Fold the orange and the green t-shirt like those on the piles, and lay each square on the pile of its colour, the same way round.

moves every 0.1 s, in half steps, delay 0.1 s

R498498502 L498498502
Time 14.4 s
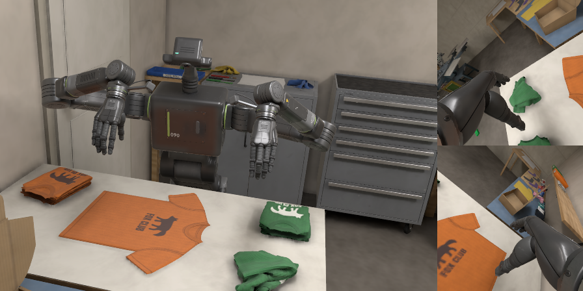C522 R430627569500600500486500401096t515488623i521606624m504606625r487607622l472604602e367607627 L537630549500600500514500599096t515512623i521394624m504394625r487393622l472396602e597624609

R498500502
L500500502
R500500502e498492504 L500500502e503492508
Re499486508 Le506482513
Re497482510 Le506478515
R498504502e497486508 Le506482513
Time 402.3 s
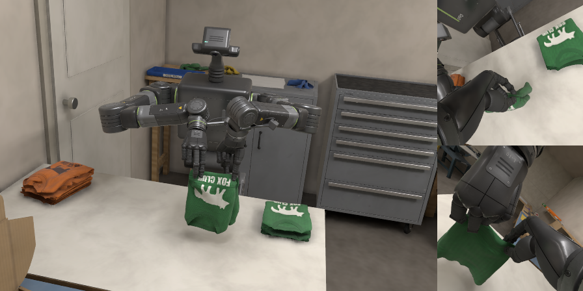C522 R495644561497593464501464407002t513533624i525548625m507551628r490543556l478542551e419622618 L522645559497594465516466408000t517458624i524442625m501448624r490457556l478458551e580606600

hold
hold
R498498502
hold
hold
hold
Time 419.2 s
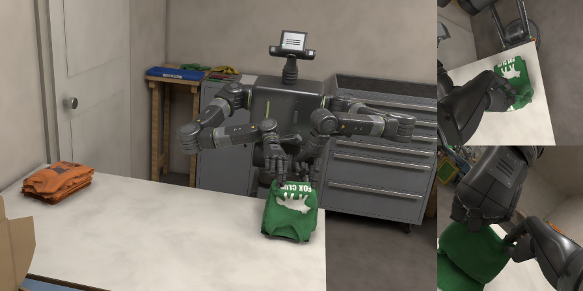C522 R562659581501586449508449414002t513533624i525548625m508552628r490543556l478542551e485648646 L590659581501586448524450417000t517457624i524442625m501448624r490457556l478458551e663611607

R500522527494500499500 L500520527494500499500
R500520527 L500520527494500499500
R500520527494500501500 L500520527
R500520527494500501500 L502520526496502501500
R501522529494500499500e494516512 L500520527494502499500
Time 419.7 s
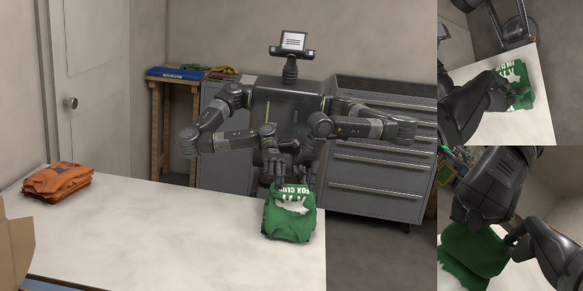C522 R563664587501583444508444417002t513533624i525548625m508552628r490543556l478542551e484654649 L590665588501584445524446419000t517457624i524442625m501448624r490457556l478458551e666614608

R500520527494500499500 L500520527494500499500
R500520527 L500520527494500499500e507502503
R501520529496500499500 L502518526494500501500
R501518529494502499500 L502518528496500501500
R501520529494500501500 L502520528496500499500
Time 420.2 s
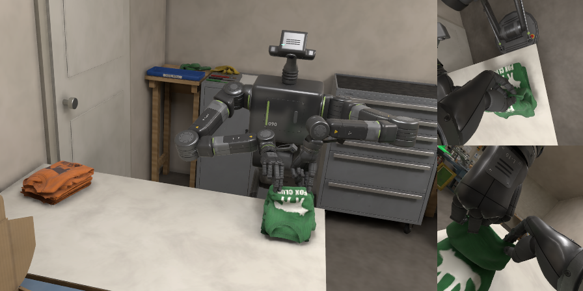C522 R563670594501580441507441420002t513533624i525548625m508552628r490543556l478542551e483658653 L590670594501580440524442422000t517457624i524442625m501448624r490457556l478458551e668615608

R500518527494500501500 L502520528494500499500
R501520529494500499500 L501518529494500499500
R501518529494500499500 L501518529494500499500
R501518531494500499500 L501518529494502499500
R501518529494502499500e501516512 L502518528494502501500
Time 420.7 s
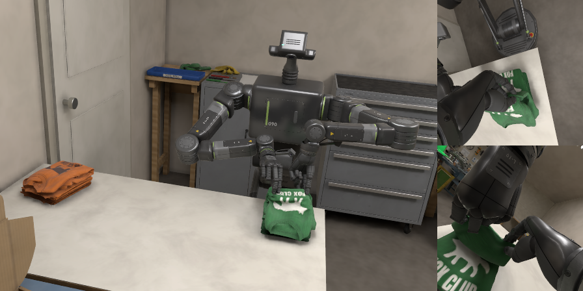C522 R563675601501577436507436423002t513533624i525548625m508552628r490543556l478542551e483664657 L591676601501577436523438425000t517457624i524442625m501448624r490457556l478458551e668618609

R503518530494500499500e500516510 L502516528494500501500
R503516530492500502500e501516512 L503516530492500500500
R501516531492500500500e502518516 L501516531492500500500
R501516531494500499500 L501516531494500499500
R501518531494500499500 L503516530494500499500
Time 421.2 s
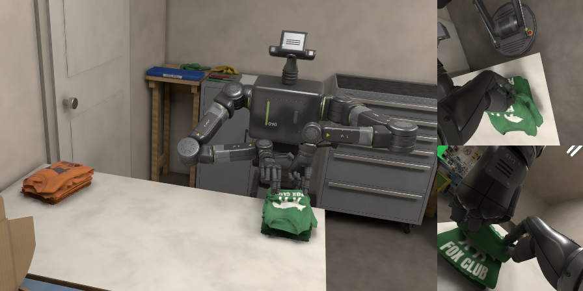C522 R564680608501573431507431427002t513533624i525548625m508552628r490543556l478542551e483669661 L591680608500573431523433429000t517457624i524442625m501448624r490457556l478458551e668620608

R502514528494500501500 L502514526494500499500
R502510524494500501500 L502512524
R502508518496500499500 L502508518496500501500
R501506512 L501504514
R500504508498500500500 L502502508
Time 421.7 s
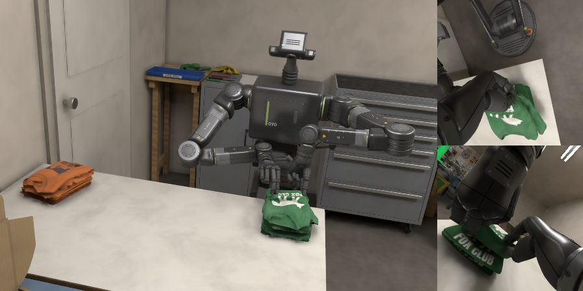C522 R565683613501570428507428431002t513533624i525548625m508552628r490543556l478542551e483673665 L592684613500570428523430432000t517457624i524442625m501448624r490457556l478458551e666623607

hold
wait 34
Lr500499500
Rt505529488i494488494m497483489r500499501l500500501 Lt502475487i497512495m504510494r500500501l501501501
Rt503513496i498501499m498498494r500499502l501499503 Lt500493495i498503498m504500498r500500503l501502503
Rt503498500i500513501m499513499r500497506l501498507 Lt498511500i500494500m503489501r500503508l501503506
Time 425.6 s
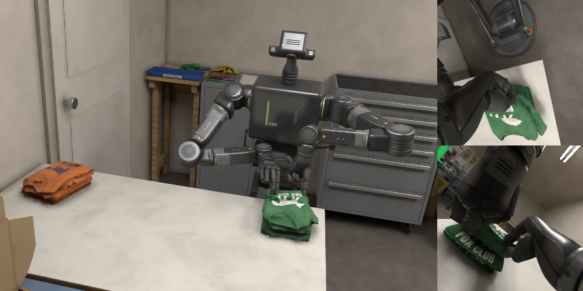C522 R565684614500569428507428431002t513533624i525549625m507552628r490543556l478542551e483674665 L592684614500570428523430432000t517457624i524442625m502448624r490457556l478458551e666623607

Rt503493501i501515500m500516499r500498506l500498505 Lt497516501i500492501m501487501r500502505l500501505
Rt502491501i500515499m500512498r500499504l500499503 Lt497517502i501492501m501487502r500501503l500501503
Rt501492501i499509499m500506498r500500502l500500502 L499498502t499510501i500496501m501493501r500500502l500500502
Rt500498500i500502500m500500499r500500502 Lt500503500i500499500m501498500
Rr500500502 Lt500499500m500501500r500500502l500500502
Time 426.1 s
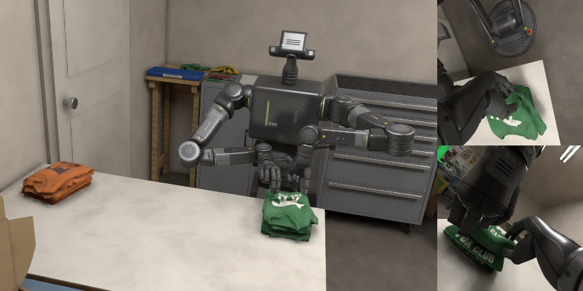C522 R564684614500569428507428431024t515528624i524566625m506567625r490540562l478539557e483674665 L592684614500570428523430432024t515472624i524433625m506433625r490459562l478461557e666623607

Rr500500502l501500502 Lr500500502
Rr500500502 Ll501500502
hold
Lr500500501
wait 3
R502498508502502500500 L499498506502500500500
R501498514506502499500 L501498514504502499500
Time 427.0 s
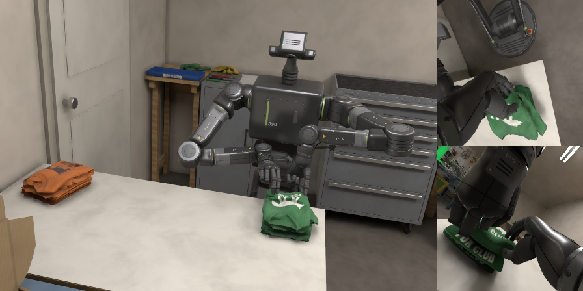C522 R564684614500569428507428431025t515527624i524566626m506567625r490540566l479539560e483674665 L592684614500570428523430432024t515473625i524433625m506433625r490460566l479461560e666623607

R503498520508502500500e509504496 L503498520508502498500e500492500
R502498524510504500500e513504495 L504496524510504500500
R504496526515504501500 L502494524514504499500
R504494526516504500500 L502494524516504498500
R502492524518504500500 L501492520518502500500
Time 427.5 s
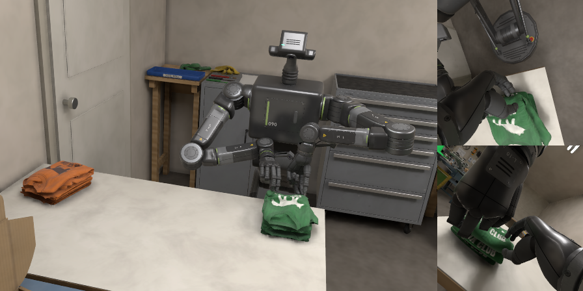C522 R565684620499576435505435424025t515527624i524566626m506567625r490540566l479539560e486675665 L592684619499576435520437425024t515473625i524433625m506433625r490460566l479461560e666622608

R501488522518504498500 L502490516518502500500
R499486515518504500500 L500488510518504500500
R497486507518504500500 L501484504518504498500
R492482500518502500500 L504482499518502498500
R489478496518502498500 L507478494518502498500
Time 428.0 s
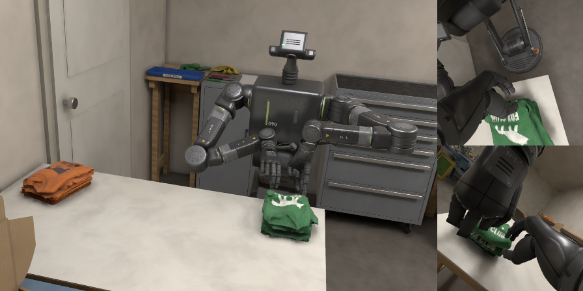C522 R565682624497586449501449414025t515527624i524566626m506567625r490540566l479539560e491677663 L593681623498586449517450415024t515473625i524433625m506433625r490460566l479461560e668622608

R484476492518502498500 L510474491518502500500
R481476488516502498500e494482483 L514472489516502500500
R480476484514502499500e492480483 L515474486514502499500
R479476482512502499500 L515476486514500497500
R479478482512502499500 L513476485512500499500
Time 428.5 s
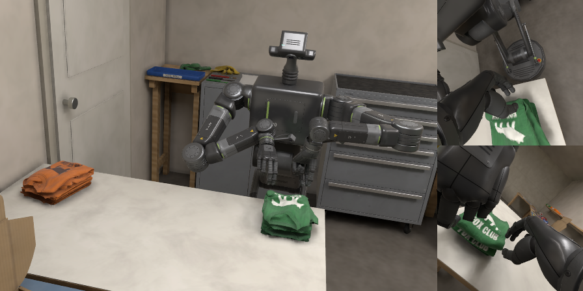C522 R561676621498593462499462407025t515527624i524566626m506567625r490540566l479539560e490674659 L596675620497593462516463408024t515473625i524433625m506433625r490460566l479461560e673620611

R479480482510502500500 L512478483510502500500
R481480480508500500500 L514478482508502498500
R481480480508500500500 L514478482508500498500
R481482482508502500500 L511482485508500498500
R484484485506502499500 L509484488506500499500
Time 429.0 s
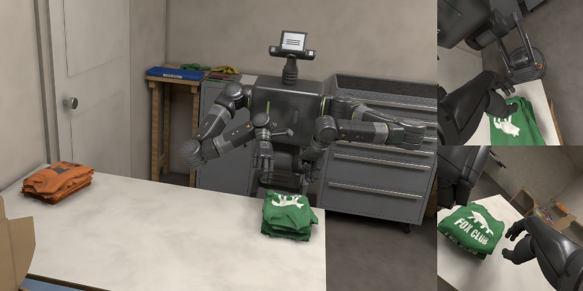C522 R556671616498596471499471404025t515527624i524566626m506567625r490540566l479539560e488670658 L600670615498596471515472405024t515473625i524433625m506433625r490460566l479461560e676619612

R489488488504500499500 L508486490504500499500
R492492494 L504490493502500500500
R495494497
hold
hold
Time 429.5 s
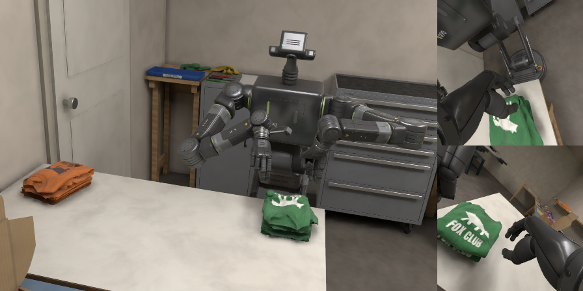C522 R554669613498596474498474404025t515527624i524566626m506567625r490540566l479539560e487669657 L601668613498597474514475404024t515473625i524433625m506433625r490460566l479461560e677619613

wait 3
L499498502
hold
hold
Rt504502500i500504500
Rt527513498i501519501m500514504r500499505l500499501
Rt546533485i503547494m500540504r498509535l499500514
Rt547550469i503565477m499569489r493551554l492520539
Rt523558457i501551476m498564480r493595532l482563538
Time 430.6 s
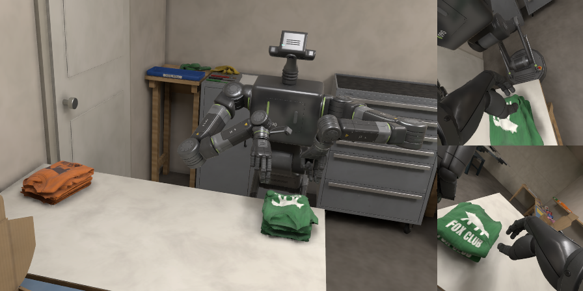C522 R554669613498596474498474404028t531533625i524578627m506574628r490539569l479539561e487668657 L601668613498597474514474404024t515473625i524433625m506433625r490460566l479461560e677619613

Rt496548462i500528481m498541480r494595497l481578514
Rt486531475i500510492m499517487r498559477l484561489
Rt489513490i500507493m499509491l496529483
Rt495504498m500507492r500505495l501511490
R500498502i500503496r500502498 L502496500502496500500t500505500i500495500m500495500
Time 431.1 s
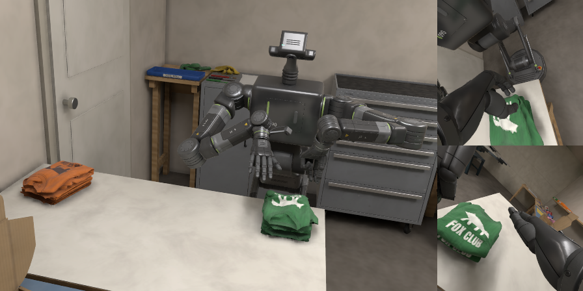C522 R554669613498596474498474404026t558603574i527640601m505648607r482643599l458618590e487668657 L601668613498597474514474404024t515473625i524433625m506433625r490460566l479461560e677619613

R504498499 L511492493502490500500t500511500i500489500m500489500
R507500494496498499500t499500500l500499501 L521486485504484501500t500516500i500485500m500484500e520492514
R508500492494496499500l500499501 L528482479506476501500t500518500i500483500m500483500e529490520
R510502491494496499500l499502497 L533480476508470500500t500519500i500482500m500482500
R512504491492496500500 L537478473508468498500
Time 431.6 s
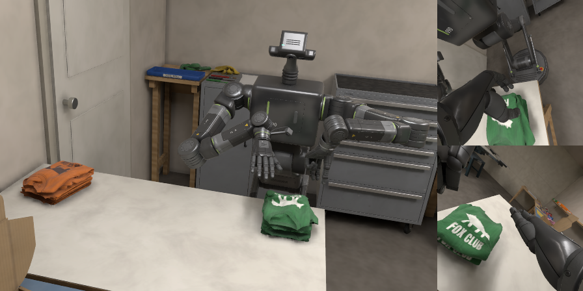C522 R555670612499596472500472404030t555604574i527643597m505653602r482645597l461619590e487669657 L605666610501597477525478406054t515488625i524418626m506418626r490460566l479461560e681618615

R514506491491496498500l499504495 L536478471508466500500
R516506488491494498500 L534480469508466500500
R516506488491494498500 L532484472508464500500
R516508490492496500500 L530486472508464500500
R516508490494498499500 L529488473506466501500
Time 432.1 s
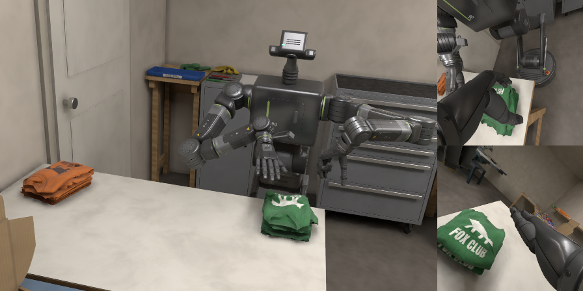C522 R559671608501594465504465406030t555604574i527643597m505653602r482645597l460620588e487670658 L615662603506599486553485416080t515501625i524406626m506406626r490460566l479461560e688617621

R518510490494500499500e511502493 L529488473502466501500
R518512488496502499500 L527490473501464504500
R520514489496502499500 L525490474501464506500
R520516489496502499500 L525490474503466505500e522496524
R520518489494502499500 L523490474503466503500
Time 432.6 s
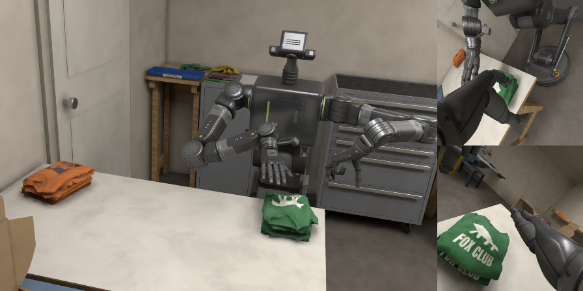C522 R564675605501592461503461408030t555604574i527643597m505653602r482645597l460621588e490671657 L622659595507599493577490437080t515501625i524406626m506406626r490460566l479461560e695618627

R520520489494502499500 L523492474501464504500
R522522489496502499500 L521492477501464504500
R522524489496502499500 L521492475501464504500
R524524488496502499500 L519494475501466504500
R522528489496502501500 L519496475501464506500
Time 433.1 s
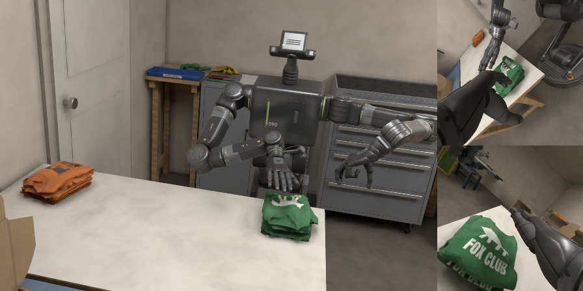C522 R570680601501590457501457410030t555604574i527643597m505653602r482645597l460621588e495675657 L629658588505600497593495464080t515501625i524406626m506406626r490460566l479461560e699618633

R524528488494502499500 L517494476503464505500
R524530490e518508500 L515494478503466503500
R521528491496502499500 L510496481501472504500
R517520494 L507496484501476504500
R512514497498500500500 L506498488500482502500
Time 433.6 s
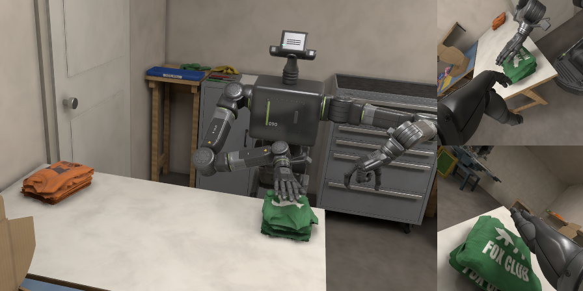C522 R577688597500588453500453412030t555604574i527643597m505653602r482645597l460621588e501677657 L633657582501600500600499494080t515501625i524406626m506406626r490460566l479461560e703619637

R508508498498500500500 L503496495500490500500
L500498500500496500500
Rl500499501
Rl500502497
hold
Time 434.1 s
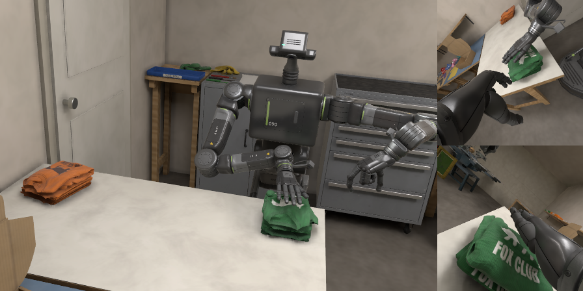C522 R579691597500588452500452412030t555604574i527643597m505653602r482645597l460621588e503678657 L634657580500600501600500503080t515501625i524406626m506406626r490460566l479461560e703619638

L499496502
Re491476479
Re485454460
R498498500e485442454
Re490440455
Re492438459
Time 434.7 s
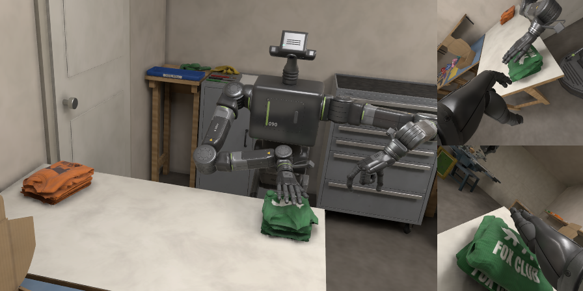C522 R579691597500588452500452412030t555604574i527643597m505653602r482645597l461621588e500671651 L634657580500600501600500503080t515501625i524406626m506406626r490460566l479461560e703619638

Re498444464
hold
hold
hold
hold
R499500502
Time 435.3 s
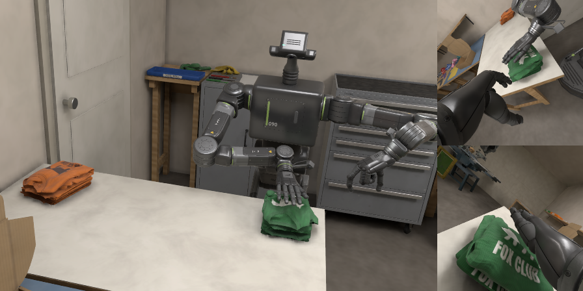C522 R579691597500588452499452412030t555604574i527643597m505653602r482645597l461621588e499661644 L634657580500600501600500503080t515501625i524406626m506406626r490460566l479461560e703619638

R499506502
R498510500e502498500
R498510500
R499508502
R499510504l500499501
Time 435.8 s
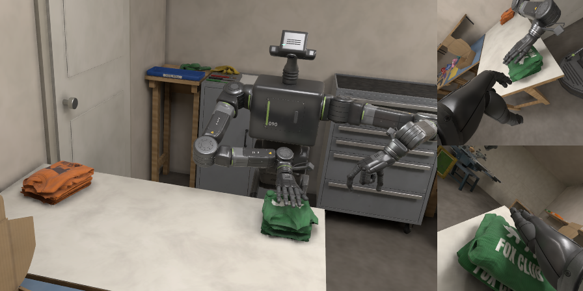C522 R578693596500588452499452412030t555604574i527643597m505653602r482645597l461621588e499661645 L634657580500600501600500503080t515501625i524406626m506406626r490460566l479461560e703619638

R499510502l499502497
R499510502
R499510502
R499510502
R498510500
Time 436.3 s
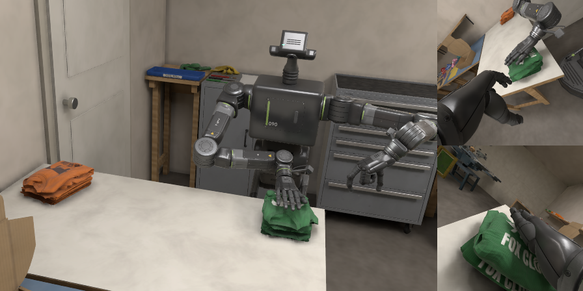C522 R578696597500588452500452412030t555604574i527643597m505653602r482645597l460621588e499662646 L634657580500600501600500503080t515501625i524406626m506406626r490460566l479461560e703619638

R500510502
R500510502
R499510502
R499510502
R499510502
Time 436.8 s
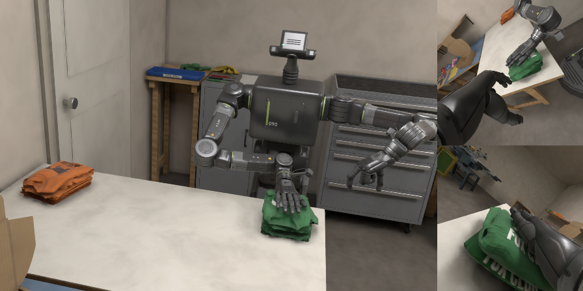C522 R578700597500588452500452412030t555604574i527643597m505653602r482645597l460621588e499664647 L634657580500600501600500503080t515501625i524406626m506406626r490460566l479461560e703619638

R499510502
R499510502
R499510502e503500497
R498508500
R500508500l500502497
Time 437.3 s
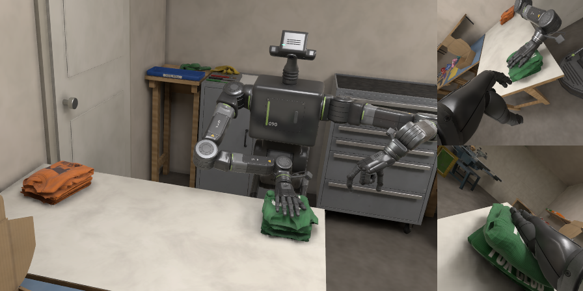C522 R578703597500588452500452412030t555604574i527643597m505653602r482645597l460621588e499665647 L634657580500600501600500503080t515501625i524406626m506406626r490460566l479461560e703619638

R499510502
R499510502
R499510502
R500510502
R500510502
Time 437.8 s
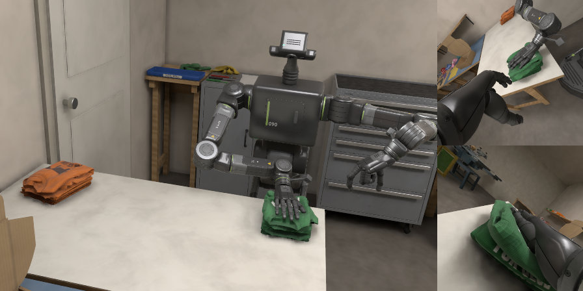C522 R578706597500588452500452412030t555604574i527643597m505653602r482645597l461621588e500666648 L634657580500600501600500503080t515501625i524406626m506406626r490460566l479461560e703619638

R499512502
R499514502t500500501l499503496
R499516502l499503495
R499496502500500500500l499503495
Rl500500498
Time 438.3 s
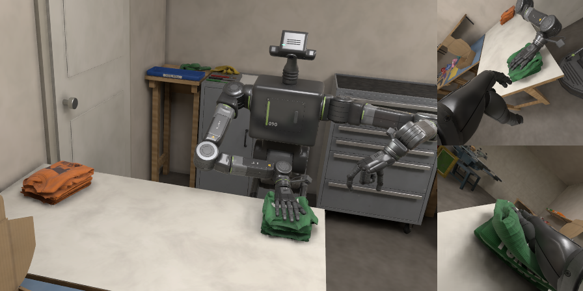C522 R579707597500588452499452412029t555604574i527644597m505653602r482645597l460622586e500667648 L634657580500600500600500503080t515501625i524406626m506406626r490460566l479461560e703619638

Rt501499501l499500497
Rl500499500
Rt501499501l500501498
hold
R496498501
R496490501
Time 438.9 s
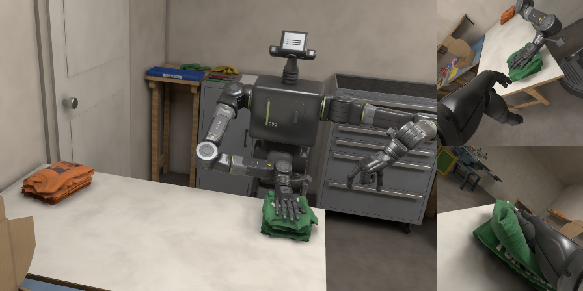C522 R579707597500588452499452412030t556604575i527644597m505653602r482645597l460623585e500667648 L634657580500600501600500503080t515501625i524406626m506406626r490460566l479461560e703619638

R496478501t499500500
R498468500
R499460502
R499454502e501478485
R499452502500500502500
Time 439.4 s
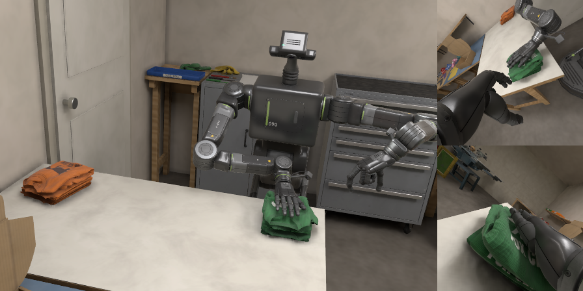C522 R578702596500588452499452412030t555604575i527644597m505653602r482645597l460623585e499665648 L634657580500600501600500503080t515501625i524406626m506406626r490460566l479461560e703619638

R498456500
R498464500
R499472502
R499480502
hold
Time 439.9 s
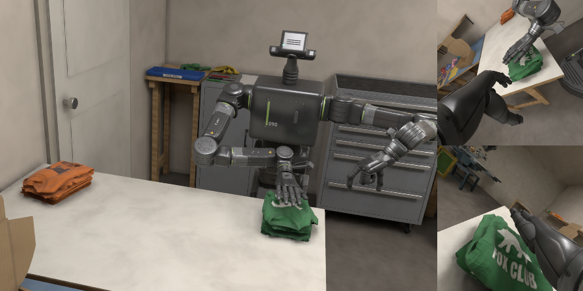C522 R578692596499588452500452412030t555604575i527644597m505653602r482645597l460623585e499661645 L634657580500600501600500503080t515501625i524406626m506406626r490460566l479461560e703619638

hold
hold
R501500504500496500500
R499500506500490500500
R500500508498484500500
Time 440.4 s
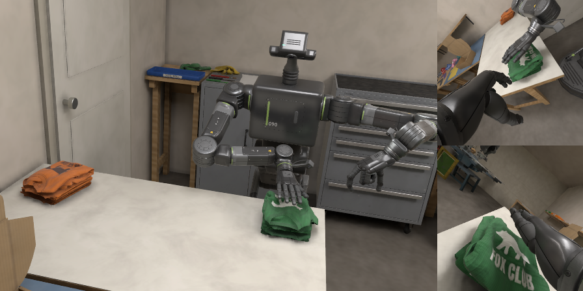C522 R579690597500588452502452412030t555604575i527644597m505653602r482645597l460623585e499661645 L634657580500600501600500503080t515501625i524406626m506406626r490460566l479461560e703619638

R500500508498480499500e470484505
R500500510500476498500
R500502510500474500500
R501502512500472500500
R500502510500472500500
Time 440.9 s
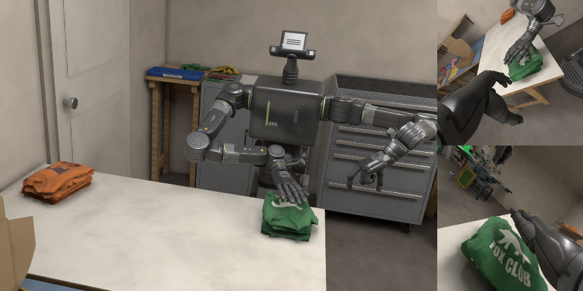C522 R579691599510588453519452415030t555604575i527644597m505653602r482645597l460623585e491657647 L634657580500600501600500503080t515501625i524406626m506406626r490460566l479461560e703619638

R500502510500472498500
R500500510500474498500e469476509
R500500510500474498500
R500502510500474500500
R500504510500474500500
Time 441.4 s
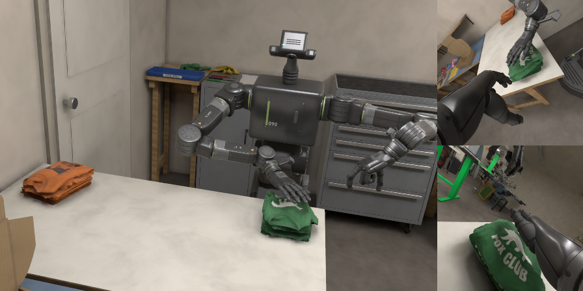C522 R580692601521587456539451422030t555604575i527644597m505653602r482645597l460623585e482652650 L634657580500600501600500503080t515501625i524406626m506406626r490460566l479461560e703619638

R500500508500472500500
R500500510500472498500
R500502510500474498500
R502502510502476500500
R501500506500480500500
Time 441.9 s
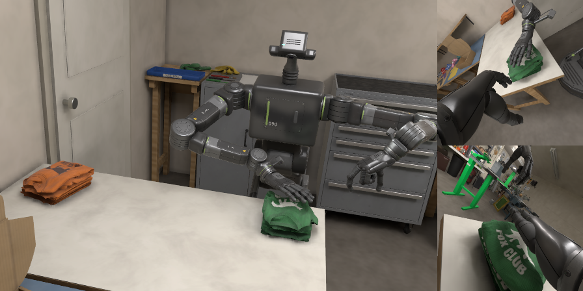C522 R581693603531587463557451434030t555604575i527644597m505653602r482645597l460623585e476647652 L634657580500600501600500503080t515501625i524406626m506406626r490460566l479461560e703619638

R501500504500484500500
R499500506500488500500
hold
hold
hold
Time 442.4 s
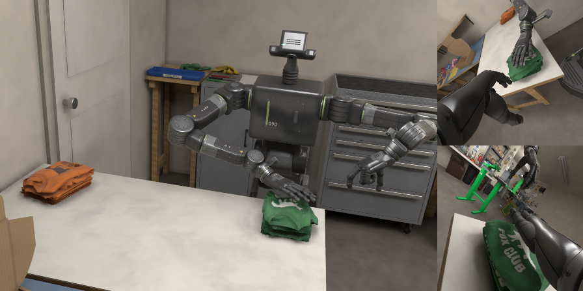C522 R582693604535587466564452440030t555604575i527644597m505653602r482645597l460623585e474644652 L634657580500600501600500503080t515501625i524406626m506406626r490460566l479461560e703619638

R498500500
R498506500e501502498
R499510502e502504500
R500510502
R500510502
R499510502
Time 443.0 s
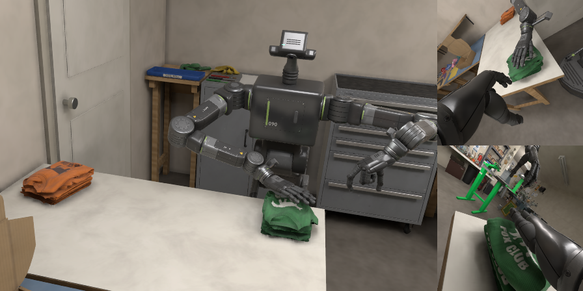C522 R582696604535587466564452440030t555604575i527644597m505653602r482645597l460623585e475645652 L634657580500600501600500503080t515501625i524406626m506406626r490460566l479461560e703619638

R499510502
R499510502
R499510502
R498510500
R498510500
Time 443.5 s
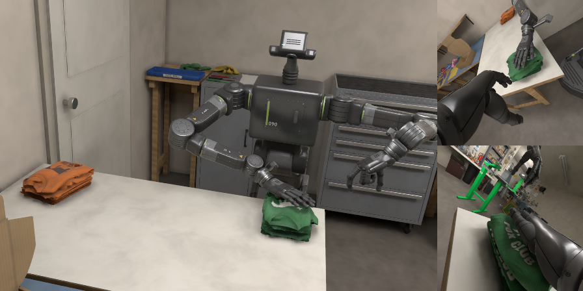C522 R582699604535587466564452440030t555604575i527644597m505653602r482645597l460623585e475648653 L634657580500600501600500503080t515501625i524406626m506406626r490460566l479461560e703619638

R499510502
R500510502
R500510502
R499510502
R499510502
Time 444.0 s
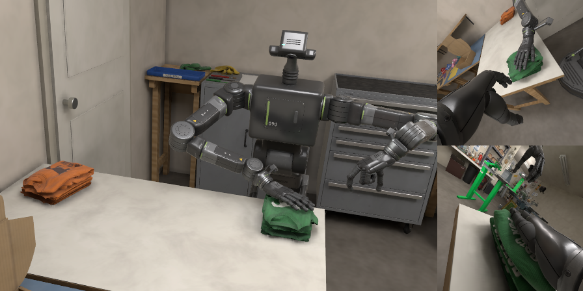C522 R582702604535587466564452440030t555604575i527644597m505653602r482645597l460623585e475650654 L634657580500600501600500503080t515501625i524406626m506406626r490460566l479461560e703619638

R499510502
R499510502
R499510502
R499510502
R499510502
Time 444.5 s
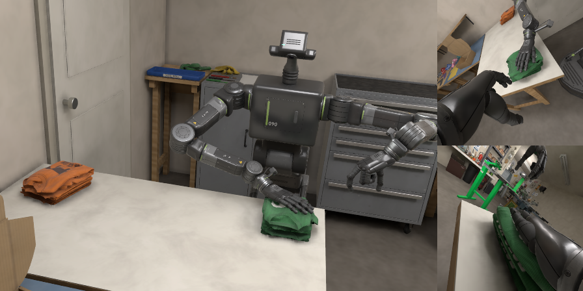C522 R582705604535587466564452440030t555604575i527644597m505653602r482645597l460623585e476653655 L634657580500600501600500503080t515501625i524406626m506406626r490460566l479461560e703619638

R498510500t500501499
R500508502
R500506502l500500501
hold
Rt501499501r501499501
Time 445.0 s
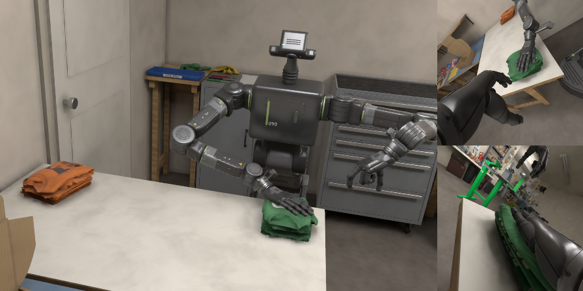C522 R582707604535587466564451440029t555605573i527644597m505654601r482646597l460624584e476655656 L634657580500600501600500503080t515501625i524406626m506406626r490460566l479461560e703619638

Rl500499501
Rm499500501
hold
R499502502l499499500
R499494502m500499502
R499480502m500499500r500499501e498480490
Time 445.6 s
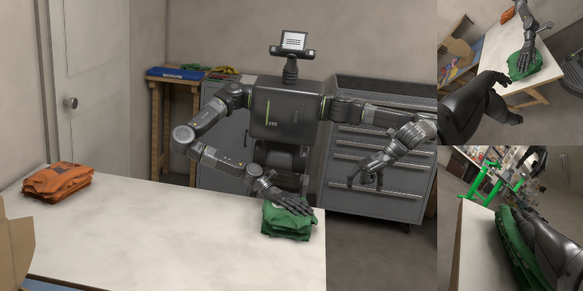C522 R582707604535587466564451440030t556604574i527644596m504654601r483645597l460623585e476655656 L634657580500600501600500503080t515501625i524406626m506406626r490460566l479461560e703619638

R499464502t500500501m500499501e494466485
R499450502e492458483
R496440501500502500500m500499500r500501499l501501500e492450483
R494434501502506501500t497501500e493442481
R483436498505510503500m500499500
